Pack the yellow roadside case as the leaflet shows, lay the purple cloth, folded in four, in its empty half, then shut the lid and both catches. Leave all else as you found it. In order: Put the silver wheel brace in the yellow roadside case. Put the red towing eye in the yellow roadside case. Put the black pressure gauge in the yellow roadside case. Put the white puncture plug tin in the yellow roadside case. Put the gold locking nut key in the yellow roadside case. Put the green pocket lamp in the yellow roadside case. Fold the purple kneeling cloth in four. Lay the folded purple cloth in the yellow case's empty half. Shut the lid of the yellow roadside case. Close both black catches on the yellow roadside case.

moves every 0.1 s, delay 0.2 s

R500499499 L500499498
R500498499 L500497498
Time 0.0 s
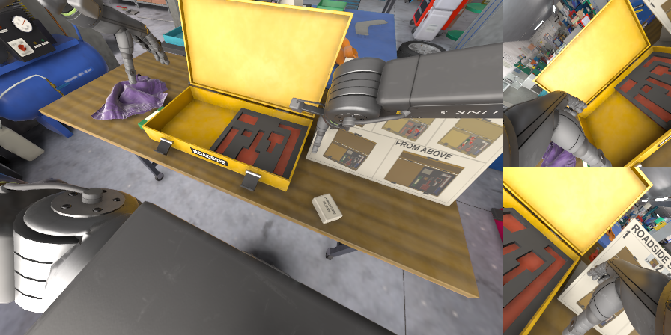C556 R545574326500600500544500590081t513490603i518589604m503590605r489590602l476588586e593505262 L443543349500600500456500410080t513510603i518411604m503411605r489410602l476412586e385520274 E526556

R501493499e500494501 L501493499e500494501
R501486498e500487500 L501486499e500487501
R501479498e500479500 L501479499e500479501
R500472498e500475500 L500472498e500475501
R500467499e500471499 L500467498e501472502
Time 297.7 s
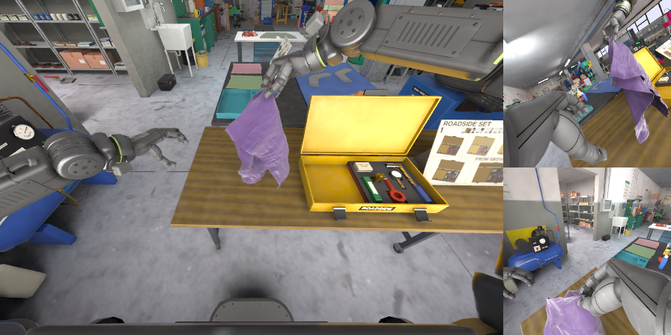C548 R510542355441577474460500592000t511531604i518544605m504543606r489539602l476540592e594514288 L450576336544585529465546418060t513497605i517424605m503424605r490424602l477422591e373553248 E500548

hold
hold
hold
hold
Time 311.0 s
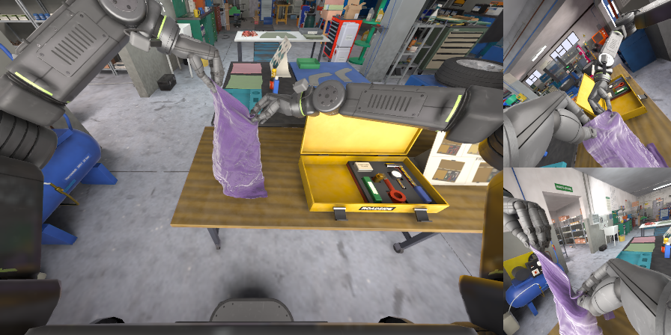C548 R503560356419557483473490596000t512531604i518544605m504543606r489538602l476540592e599530291 L480538355525597502408525471000t511468605i514459605m505461606r490461603l477460592e407535296 E500548

Re501544505
Re499547504 Le502501502
Re497548503
Re492549504
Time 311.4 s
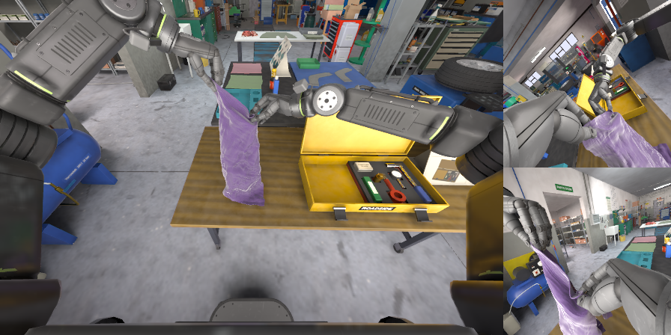C548 R502560356419557483473490596000t512531604i518544605m504543606r489538602l476540592e601541292 L480538355525597503407525472000t511468605i514459605m505461606r490461603l477460592e407535296 E500548

R501500499e488552503
Re483553503
R502500500t502514495i499493497m500496498r500503501l499503501e482546502 L499497499502501500500e501496500
Rt501499499i500506500m499509500r499512502l497513503e485533501 L500495500504504500500e502494499
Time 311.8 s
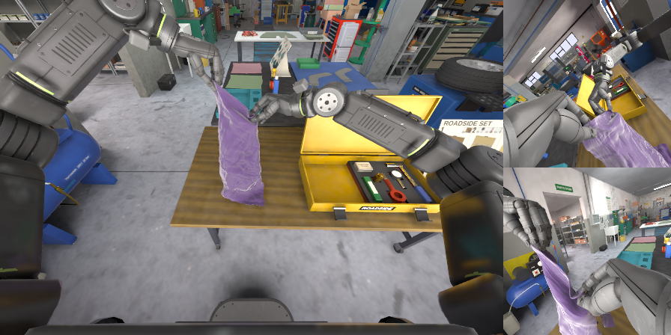C548 R502560356419557483473490596000t512531604i518544605m504543606r489538602l476540592e599556293 L480538355525597503407525472000t511468605i514459605m505461606r490461603l477460592e407535296 E500548

R502500500t500483501i500521501m499518501r499526502l499526502 L500494500505505500500
R502499499t500476501i500523500m500521500r500528500l501526499
Ri500519499r501519498l502516498
R501498499i500509499m500511499r501509498l502507498
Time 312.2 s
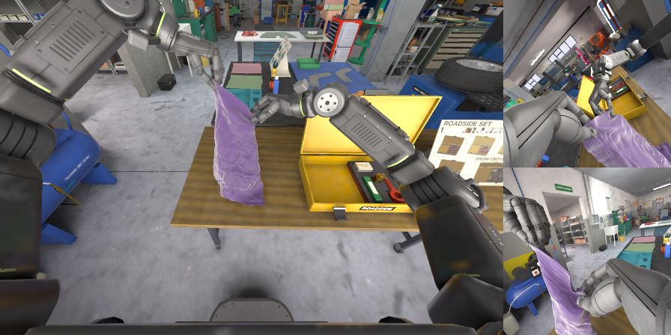C548 R503561356419557483473490596011t513528604i518552606m503552606r488551604l473553595e595568293 L480537355525597505407526475000t511468605i514459605m505461606r490461603l477460592e407534296 E500548

R505499497l502505499
R511501494
R520503490
R528505486m500501500
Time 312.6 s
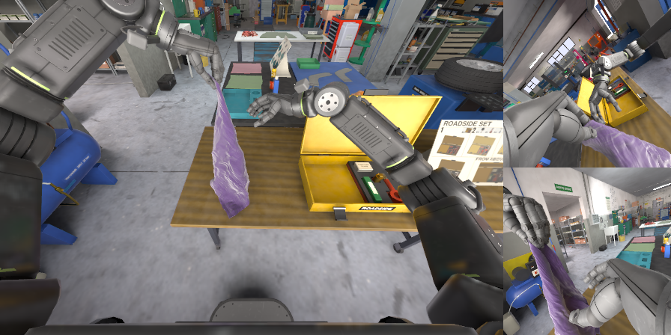C548 R503560356419557483473490596049t513508605i518570605m503569606r489570602l476571592e595569293 L480537355525597506406526477000t511468605i514459605m505461606r490461603l477460592e407534296 E500548

R535506484
R537506482
R538508482
R537509481501500499500
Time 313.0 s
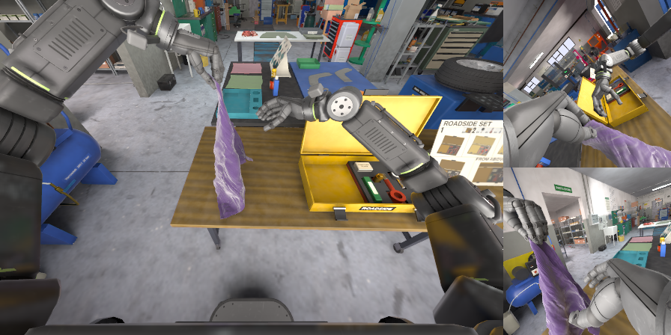C548 R511562353419557483473490596050t513508605i518571605m503571605r489571602l477573592e601570288 L480537355525597506406526477000t511468605i514459605m505461606r490461603l477460592e407534296 E500548

R535512481504500496500
R531516479508500492500
R525521479512501488500
R517526479516502484500
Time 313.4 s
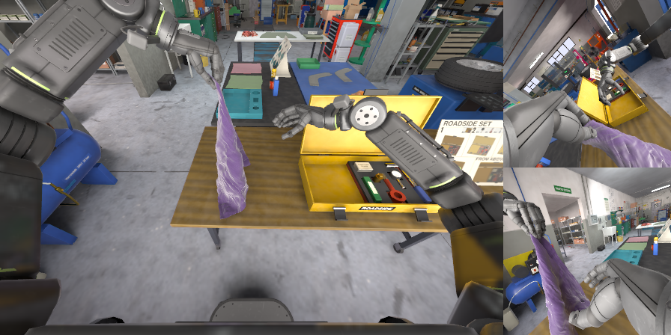C548 R523565347420558484474489596051t513508605i518571605m503571605r489571602l477573592e610571278 L480537355525597506406526477000t511468605i514459605m505461606r490461603l477460592e407534296 E500548

R509529480518502482500
R504531482520502480500
R502531482520502479500
R501531482521502479500
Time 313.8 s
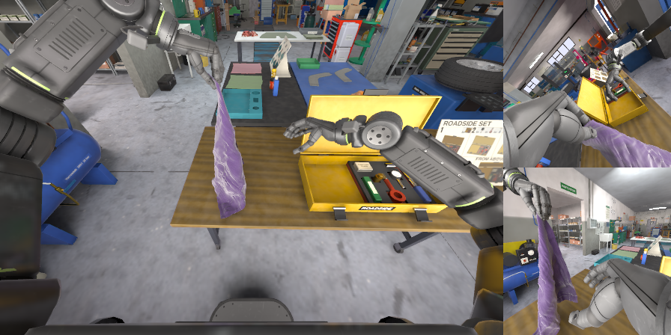C548 R530573341430571496473478594051t513508605i518571605m503571605r489571602l477573592e617569269 L480537355525597506406526477000t511468605i514459605m505461606r490461603l477460592e407534296 E500548

R501531482521502479500
R501530483521502480500
R500530483520502480500
R500530483520502480500
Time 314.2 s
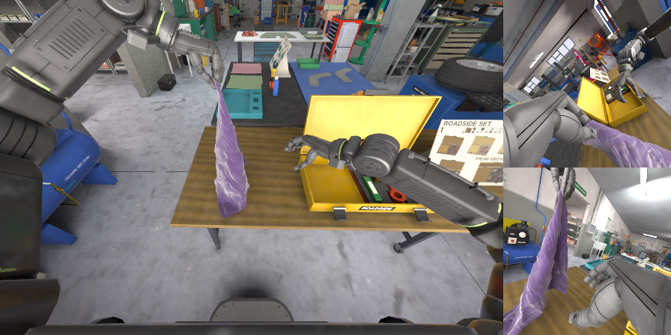C548 R532584337448584516469464588051t513508605i518571605m503571605r489571602l477573592e620570263 L480537355525597506406526477000t511468605i514459605m505461606r490461603l477460592e407534296 E500548

R500526485518502483500
R500521488514502486500
R500513492510501491500
R500507495
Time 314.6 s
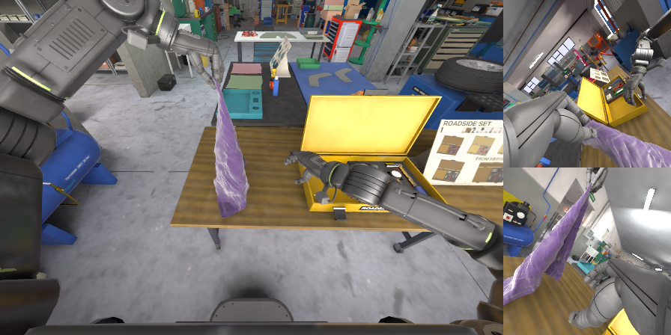C548 R533594332468588536461453579051t513508605i518571605m503571605r489571602l477573592e620575259 L480537355525597506406526477000t511468605i514459605m505461606r490461603l477460592e407534296 E500548

hold
hold
hold
hold
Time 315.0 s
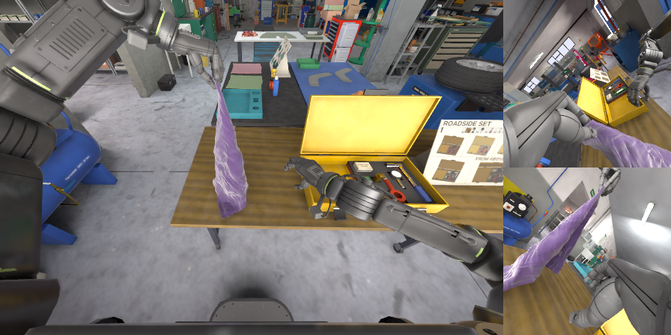C548 R533598331475586544458450576051t513508605i518571605m503571605r489571602l477573592e619578257 L480537356525597506406526477000t511468605i514459605m505461606r490461603l477460592e407534296 E500548

hold
hold
L499498498
hold
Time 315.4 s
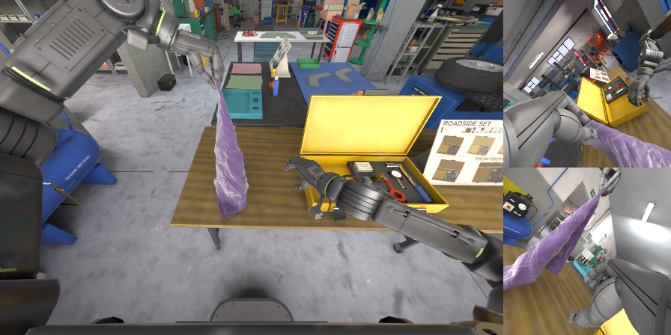C548 R533598331475586544458450576051t513508605i518571605m503571605r489571602l477573592e619578257 L480537356525597506406526477000t511468605i514459605m505461606r490461603l477460592e407534296 E500548

hold
hold
hold
hold
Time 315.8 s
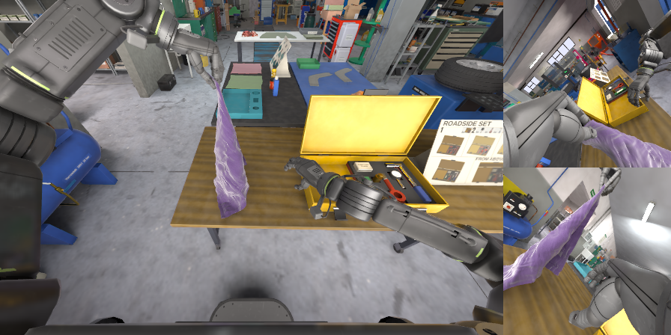C548 R533598331475586544458450576051t513508605i518571605m503571605r489571602l477573592e620578257 L480537355525597506406526477000t511468605i514459605m505461606r490461603l477460592e407534296 E500548

L499496497501502500500
L499492494503504500500e500494499
L499489492504505501500e500490498
L498488491505506501500e499490497
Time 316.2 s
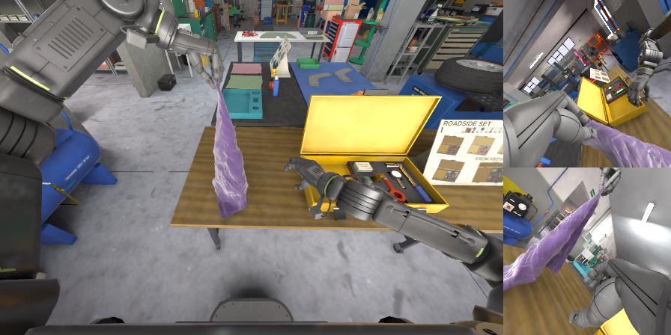C548 R533598331475586544458450576051t513508605i518571605m503571605r489571602l477573592e620578257 L480536355525597506406526477000t511468605i514459605m505461606r490461603l477460592e407534296 E500548

L498487491505506500500e500490498
L498487491505506500500
L499487492504506500500
L499486491505506500500e501493499
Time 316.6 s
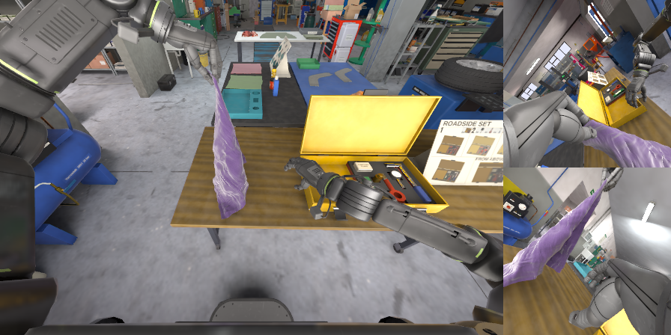C548 R533598331475586544458450576051t513508605i518571605m503571605r489571602l477573592e619578257 L479533353525596509405526485000t511468605i514459605m505461606r490461603l477460592e407531295 E500548

L499486491505506500500e500491497
L499486491505507500500e500489496
L499486491505507501500e501488496
L499487491504506501500e501490497
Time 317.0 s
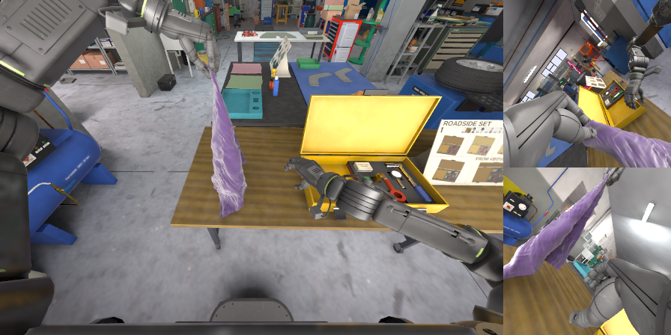C548 R533598331475587544458450576051t513508605i518571605m503571605r489571602l477573592e619578257 L479529351526596513404527492000t511468605i514459605m505461606r490461603l477460592e406528294 E500548

L499487491504506501500e501491497
L498487491504506500500e501491497
L498487491505506500500
L498487491505507500500
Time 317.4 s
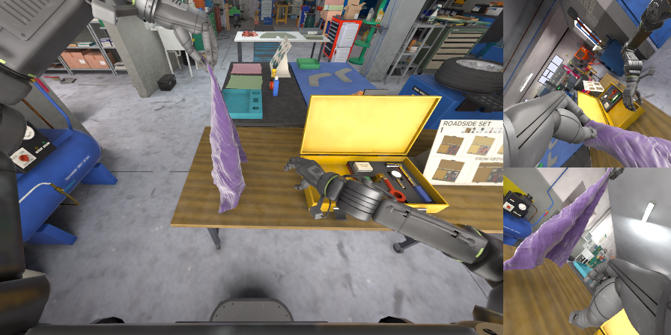C548 R533598331475586544458450576051t513508605i518571605m503571605r489571602l477573592e619578257 L479525349526595516404526501000t511468605i514459605m505461606r490461603l477460592e406525293 E500548

L499486491505507500500
L499486491505506500500
L499487492505506500500
L499488492504505500500e502492498
